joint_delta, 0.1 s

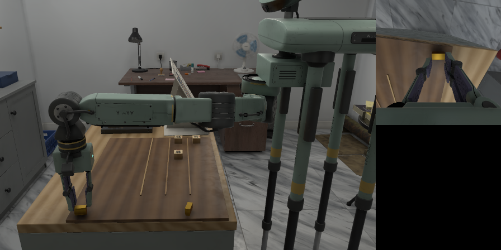R joints -64 104 95 56 75 94 -90, 758 385 46, -1 0 -100, 99 14 -1, 28. Torso joints 608. Base. Camera 488 1073 508, -1 -94 -35, -100 1 0

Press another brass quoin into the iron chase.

R490521484531489512505491 B500500500
